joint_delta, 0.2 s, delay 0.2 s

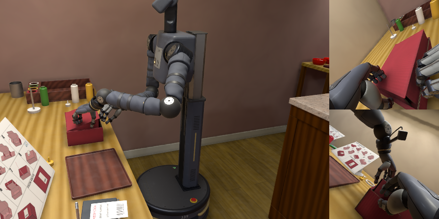R joints 3 0 -58 101 -59 -39 60, 445 159 875, 65 31 -69, 63 29 72, 11, tips 15 34 124, 21 60 125, 4 60 125, -13 64 122, -28 63 109. L joints 34 53 -44 104 67 -46 -3, 546 196 890, 10 -17 -98, -76 62 -19, 52, tips 15 -13 124, 21 -81 125, 4 -80 125, -12 -81 122, -28 -83 109. Torso joints 715. Base. Camera 554 1522 1480, -28 -89 -37, -96 29 2

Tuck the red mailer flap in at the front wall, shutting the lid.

R500529485605575439415510t500495500i500504500m500504500r500502499l500504500 L523486481500462442529497t500500500i500506500m500500500r500500500l500500500 B500500500
